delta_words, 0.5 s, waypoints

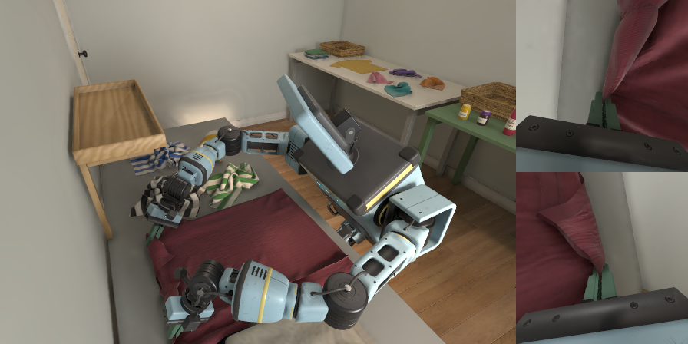R -367 789 744, -45 74 -50, -69 -64 -34, 3. L -216 786 426, -49 87 -12, 79 49 37, 2. Base. Camera 1611, 0 56 83, 100 0 0

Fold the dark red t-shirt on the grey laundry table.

R up 2 near 1 tipaway 0 open 10 L up 3 tipaway 0 open 10
